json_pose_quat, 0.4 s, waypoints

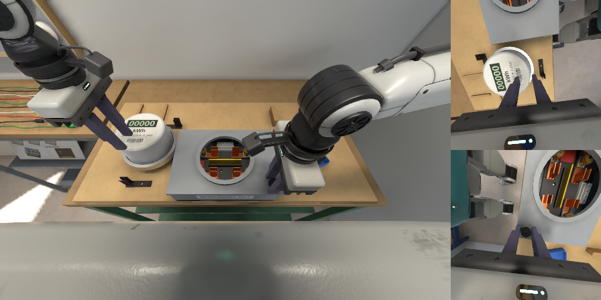R 277 -121 101, 0 1 -100, 100 1 0, 29. L 374 264 164, 1 0 -100, -100 1 -1, 34. Base. Head 0 57. Camera 140 1 474, 54 0 -84, 0 -100 0
{"right": {"position": [0.277, -0.121, 0.101], "rotation": [0.001, -0.705, -0.710, -0.004], "gripper": 0.029}, "left": {"position": [0.374, 0.264, 0.164], "rotation": [0.003, -0.705, 0.710, -0.001], "gripper": 0.034}, "base": [0.000, 0.000, 0.000], "head": [-0.001, 1.002]}

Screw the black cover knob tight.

{"right": {"position": [0.278, -0.127, 0.102], "rotation": [0.001, -0.708, -0.707, 0.000], "gripper": 0.000}, "head": [-0.002, 1.000]}
